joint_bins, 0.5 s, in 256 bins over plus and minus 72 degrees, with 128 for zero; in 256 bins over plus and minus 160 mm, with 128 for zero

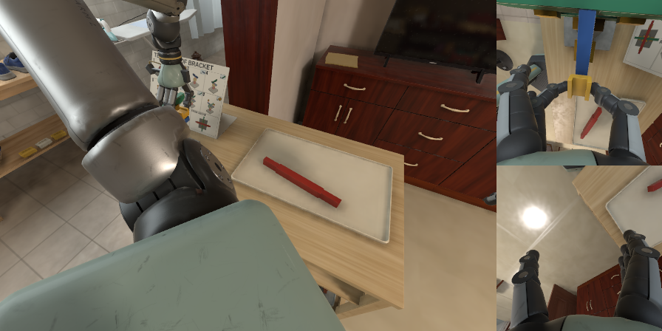R joints 132 -3 -127 69 -71 52 66, 590 -12 294, 0 0 -100, 0 100 0, 126, tips 0 -75 145, 23 74 147, 0 74 147, -23 74 147. L joints 27 141 -61 101 -67 41 -73, 129 683 233, -8 -7 -99, 79 61 -11, 28, tips 0 24 144, 23 -79 145, 0 -22 146, -23 -80 145. Torso joints 673. Base. Head 65 48. Camera 87 74 598, 28 60 -75, 91 -42 0

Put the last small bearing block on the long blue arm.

128 128 128 128 128 128 128 255 128 128 128 128 128 128 128 128 128 128 128 128 128 128 128 128 128 128 128 60 128 145 134 128 128 128 128 105 137 128 128 128 128 128 128 128 128 128
